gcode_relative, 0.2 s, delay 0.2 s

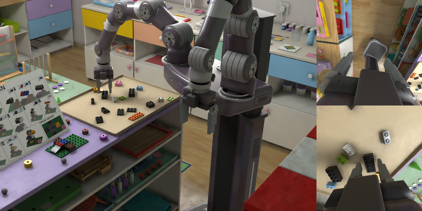R 198 -625 805, 0 1 -100, 87 -49 0, 47. L 301 280 1075, 0 0 -100, 30 -95 0, 94. Base. Camera 1082 1265 1777, -48 -75 -45, -85 53 1

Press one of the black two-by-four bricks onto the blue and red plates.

T1 G91 G1 X-0.5 Y0.2 Z-5.9 A0.0 B0.0 C0.0 S47.6
